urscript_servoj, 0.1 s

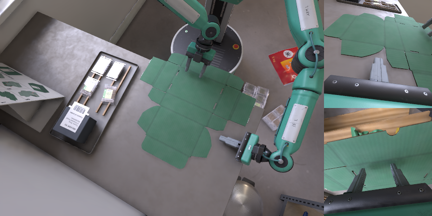R joints 117 3 -121 109 -101 64 -68, 535 47 805, 45 -5 -89, 7 100 -1, 60. L joints 83 28 -106 28 -11 90 -106, 776 264 801, -7 -91 -41, -100 8 0, 0. Torso joints 464. Base. Camera 967 138 1588, -26 -19 -95, -41 91 -7
servoj([2.0348, 0.0586, -2.1044, 1.9106, -1.7586, 1.1156, -1.1838]) # right
rq_move(116) # right
servoj([1.4534, 0.4960, -1.8493, 0.4870, -0.1844, 1.5626, -1.8416]) # left
rq_move(255) # left
set_torso([0.464])
set_base([0.000, 0.000, 0.0000])

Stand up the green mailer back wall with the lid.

servoj([2.0195, 0.0521, -2.1152, 1.9065, -1.7767, 1.1102, -1.1706]) # right
servoj([1.4491, 0.4929, -1.8470, 0.4828, -0.1807, 1.5598, -1.8339]) # left
set_base([0.000, 0.000, 0.0001])
